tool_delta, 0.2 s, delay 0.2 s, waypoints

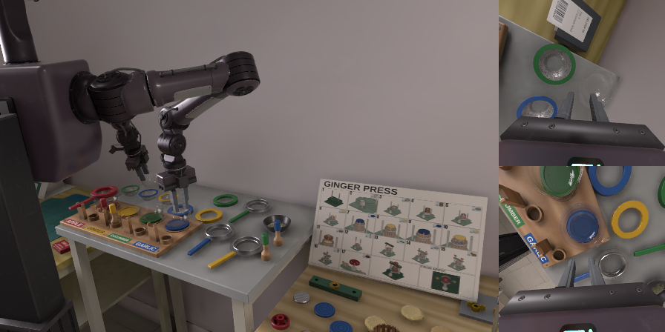R -253 524 1139, 0 100 0, 79 0 61, 24. L -480 560 1553, 8 93 37, 20 -38 90, 30. Base. Camera 636, -2 33 94, 100 7 0

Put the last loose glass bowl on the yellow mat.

R500500500499500500500 L501500508500500500500 B500500500
